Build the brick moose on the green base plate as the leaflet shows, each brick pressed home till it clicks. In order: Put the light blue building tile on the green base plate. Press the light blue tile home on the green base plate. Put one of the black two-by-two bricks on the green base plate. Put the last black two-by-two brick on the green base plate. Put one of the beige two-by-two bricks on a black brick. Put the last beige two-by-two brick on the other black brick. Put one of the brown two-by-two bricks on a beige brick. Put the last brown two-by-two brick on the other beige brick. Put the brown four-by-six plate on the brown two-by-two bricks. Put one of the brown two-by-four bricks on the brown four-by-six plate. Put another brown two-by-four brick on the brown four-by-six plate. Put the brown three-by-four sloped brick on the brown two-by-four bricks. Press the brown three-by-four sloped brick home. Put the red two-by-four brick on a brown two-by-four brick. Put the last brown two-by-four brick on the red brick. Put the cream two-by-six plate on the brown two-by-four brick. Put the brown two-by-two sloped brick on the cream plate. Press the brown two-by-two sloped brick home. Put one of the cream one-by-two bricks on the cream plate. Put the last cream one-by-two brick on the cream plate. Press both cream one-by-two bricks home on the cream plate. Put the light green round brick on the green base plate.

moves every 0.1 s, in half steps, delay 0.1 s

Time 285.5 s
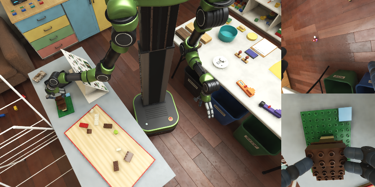C561 R328804407498600499592502540043t500469629i512530631m488530631e430734416 L601788370514584447478555581126t500575645i512426647m488427647e575740468

R504510498
R502510499
R503512501
R503514501
R503516501
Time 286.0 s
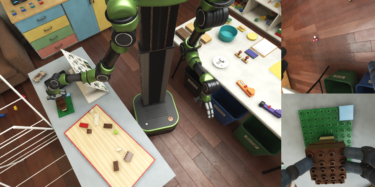C561 R328807407498600499592502540043t500470629i512530631m488530631e430734416 L601788370514584447478555581126t500575645i512426647m488427647e575740468

R503520501
R503526501
R503530501
R504534500499500498500t500524487i500482493
hold
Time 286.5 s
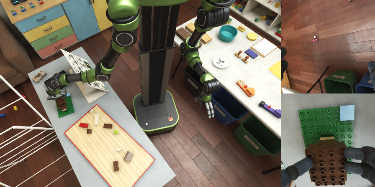C561 R328808407497600499592503540044t500469629i512530630m488530630e429733416 L601788370514584447478555581126t500575645i512426647m488427647e575740468

R505528502
hold
hold
R504512503t500518491i500486496m500486496
R503498501t500507498i500495499m500495499
R503494501t500499500i500501500m500501500
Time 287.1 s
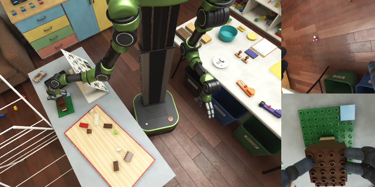C561 R328808407497600499592503540044t500469628i512530630m488530629e429733416 L601788370514584447478555581126t500575645i512426647m488427647e575740468

Ri500501501m500501501
hold
hold
hold
Rt500499501
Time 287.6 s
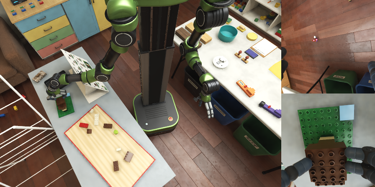C561 R328808407498600499592502540045t500469628i512531631m488531630e430734416 L601788370514584447478555581126t500575645i512426647m488427647e575740468

R500498500m500501500
R500494500t500499501
R501484502i500501500
R501472502
R514462488500496500500t500499500
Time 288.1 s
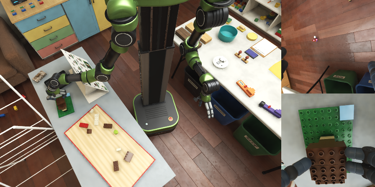C561 R328807407498600499592502540047t500467629i512532631m488532630e430734416 L601788370514584447478555581126t500575645i512426647m488427647e575740468

R538456464500492500500
R567460435500484500500
R591468411500478500500
R605476395500472500500
R610484387500468500500
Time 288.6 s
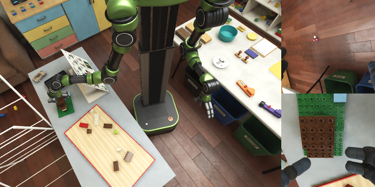C561 R337799398498600499588503547048t500467629i512532631m488532630e440738414 L601788370514584447478555581126t500575645i512426647m488427647e575740468

R612490386499464498500
R612494386499462498500
R612496386499460498500
R614498385499460498500
R614498385499458498500
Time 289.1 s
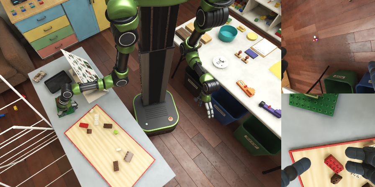C561 R362797371498600499571502570048t500466629i512532631m488532630e457743412 L601788370514584447478555581126t500575645i512426647m488427647e575740468

R614500385499458498500
R612502386497458499500
R612504386497460499500
R612506386497460499500
R614508385497460499500
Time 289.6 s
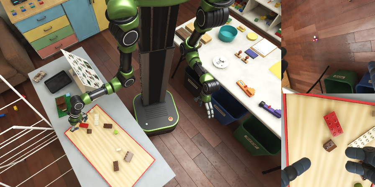C561 R386798346498600499547502588048t500466629i512532631m488532630e466744412 L601788370514584447478555581126t500575645i512426647m488427647e575740468

R614510385499458498500
R614512385499458498500
R612512386499458498500
R612514386497460499500
R610516387497460499500
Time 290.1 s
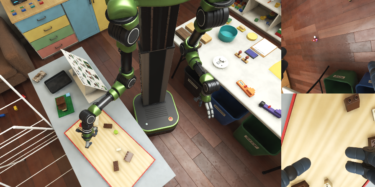C561 R410800322499600499519501598048t500466629i512532631m488532630e467744409 L601788370514584447478555581126t500575645i512426647m488427647e575740468

R610520387497462499500
R610524387499462498500
R610530387499464498500
R604534393499468498500
R592540404497474499500
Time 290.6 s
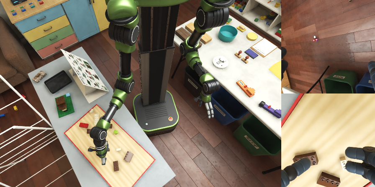C561 R433805298500600499491501600048t500466629i512532631m488532630e465742397 L601788370514584447478555581126t500575645i512426647m488427647e575740468

R573542425497482499500
R550544449
R528536472
hold
hold
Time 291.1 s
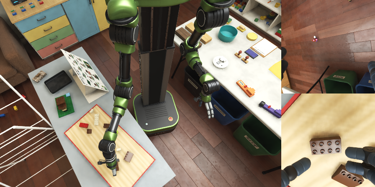C561 R446814285500600498481502598048t500466629i512532631m488532630e465739385 L601788370514584447478555581126t500575645i512426647m488427647e575740468

R500500500
hold
hold
R501498502
hold
hold
R499498503
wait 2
R500518500
R500536500500498500500
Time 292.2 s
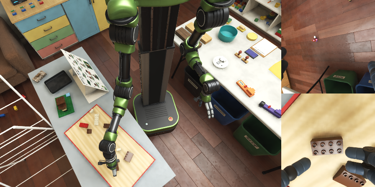C561 R446815285500600498481502598048t500466629i512532631m488532630e465738384 L601788370514584447478555581126t500575645i512426647m488427647e575740468

R500544500
R499538503
R499526503
R499518503
hold
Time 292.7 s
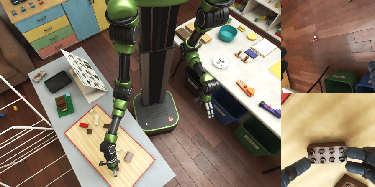C561 R446822284500600498480502598048t500466629i512532631m488532630e464737381 L601788370514584447478555581126t500575645i512426647m488427647e575740468

R501502502
hold
hold
Rt500505500i500495500m500495500
hold
Rt500505500i500495500
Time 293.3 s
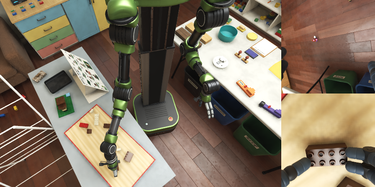C561 R446824284500600498480502598048t500467629i512532631m488532630e464737380 L601788370514584447478555581126t500575645i512426647m488427647e575740468

Rt500501500i500499500m500499500
R501500502t500510496i500493498m500494498
Rt500518491i500487495m500487495
Rt500524486i500482492m500483493
hold
Rm500482492
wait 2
R501488502
R498472505
R485444515500502500500
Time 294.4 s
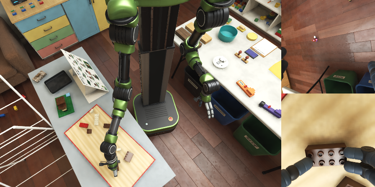C561 R446823284500600498480502598043t500469630i512530631m488530631e464737380 L601788370514584447478555581126t500575645i512426647m488427647e575740468

R468424533500506500500
R441414559500514500500
R417420582500524500500
R399432599500532500500
R392444607500538500500
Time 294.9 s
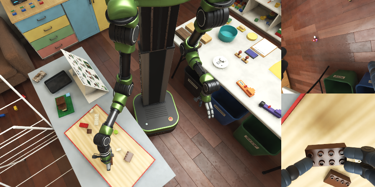C561 R435808294500600497489503599043t500469629i512530631m488530631e465741391 L601788370514584447478555581126t500575645i512426647m488427647e575740468

R389454611502540499500
R387460612502542499500
R385466611503544501500
R384470614501546502500
R384474614501546502500
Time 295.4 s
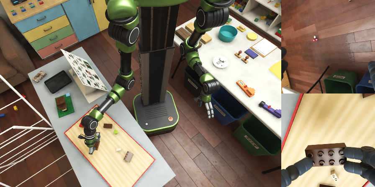C561 R412799317500600498519502598043t500469629i512530631m488530631e466744405 L601788370514584447478555581126t500575645i512426647m488427647e575740468

R382476615501546502500
R382480615501546502500
R382484615501546502500
R382486615501546502500
R382488615503546501500
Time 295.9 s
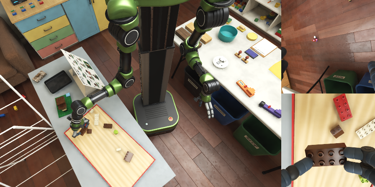C561 R387794341499600497550503587043t500469629i512530631m488530631e465744410 L601788370514584447478555581126t500575645i512426647m488427647e575740468

R381490617502548499500
R380492616500546500500
R380494616501546502500
R382498615501544502500
R382500615503544501500
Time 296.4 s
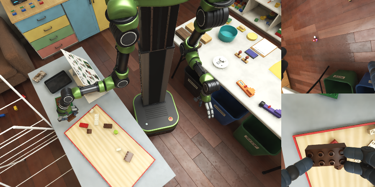C561 R364793362499600498574502568043t500469629i512530631m488530631e457743410 L601788370514584447478555581126t500575645i512426647m488427647e575740468

R384504614501540502500
R393510606501534502500
R405514594501528502500
R429520571501520502500
R451524549501512502500
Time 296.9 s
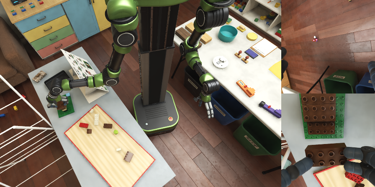C561 R339795387499600498590502543043t500469629i512530631m488530631e442739411 L601788370514584447478555581126t500575645i512426647m488427647e575740468

R476524527501506502500
R490518512
R499514503
R503512501
R503508501
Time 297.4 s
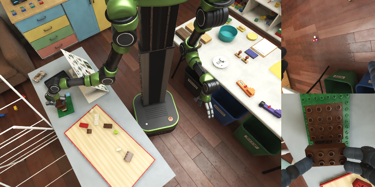C561 R334800391498600499592502540043t500469629i512530631m488530631e437737412 L601788370514584447478555581126t500575645i512426647m488427647e575740468

R501506502
hold
hold
hold
R504502498
R504506498
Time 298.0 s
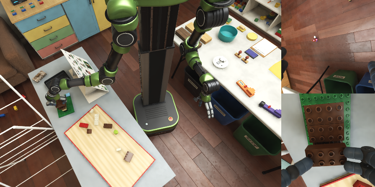C561 R334801392498600499592502540043t500469629i512530631m488530631e436737412 L601788370514584447478555581126t500575645i512426647m488427647e575740468

R504514498
R503520501
R502522504
R501518506
R498512505
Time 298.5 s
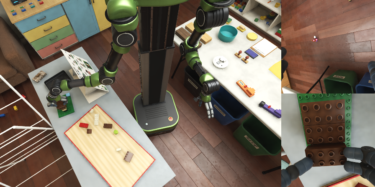C561 R335805391498600499592502540043t500469629i512530631m488530631e436737411 L601788370514584447478555581126t500575645i512426647m488427647e575740468

R500510504
R501512502
R501512502
R503514501
R503516501
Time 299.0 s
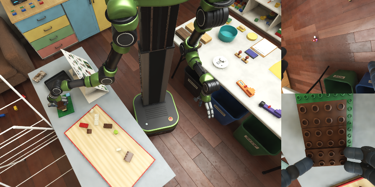C561 R334807392498600499592502540043t500469629i512530631m488530631e436736412 L601788370514584447478555581126t500575645i512426647m488427647e575740468

R503522501
R504526503
R505530502
R505532502
R505530502
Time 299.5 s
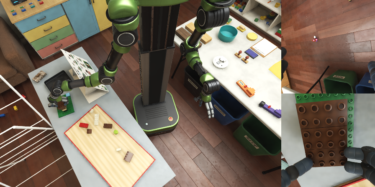C561 R334808392497600499592503540044t500469628i512530630m488530630e435736411 L601788370514584447478555581126t500575645i512426647m488427647e575740468

hold
hold
hold
R504512503t500518492i500486496m500486496
R503498501t500507498i500495499m500495499
R503494501t500499500i500501500m500501500
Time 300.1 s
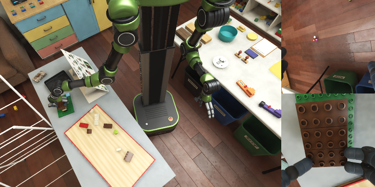C561 R334809392497600499592504540044t500469628i512530630m488530629e435736411 L601788370514584447478555581126t500575645i512426647m488427647e575740468

Rt500499501m500501500
hold
Rt500499500
Rt500499500i500501501m500501501
hold
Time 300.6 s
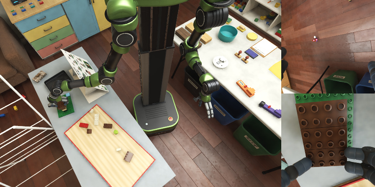C561 R334808392498600499592502540045t500468629i512531630m488531629e436736412 L600788370514584447478555581126t500575645i512426647m488427647e575740468

Rt500499501m500501501
hold
R500500500
hold
hold
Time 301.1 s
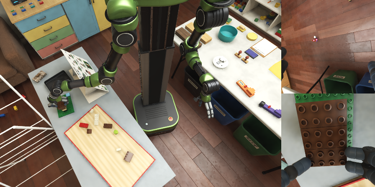C561 R334808392498600499592502540048t500467630i512532631m488532631e436736412 L601788370514584447478555581126t500575645i512426647m488427647e575740468

hold
R503494501
R501488502
R501478502
R505468497500498500500
R531460481500492500500
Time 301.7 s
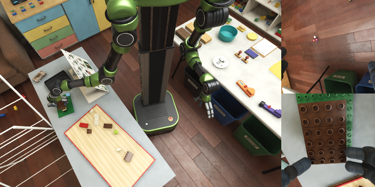C561 R334806392498600499592502540048t500467630i512532631m488532631e436736412 L601788370514584447478555581126t500575645i512426647m488427647e575740468

R561456461500484500500
R593462437500468500500
R614470421499452503500
R629482411498438501500
R635488408498432501500
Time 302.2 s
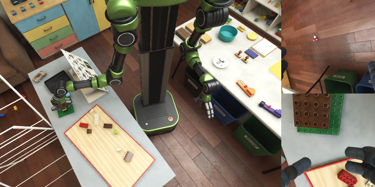C561 R350798381497600499582503558048t500467630i512532631m488532631e448741411 L601788370514584447478555581126t500575645i512426647m488427647e575740468

R635492408497428499500
R635496408496426500500
R633498409496424500500
R635502408496424500500
R635502408496422500500
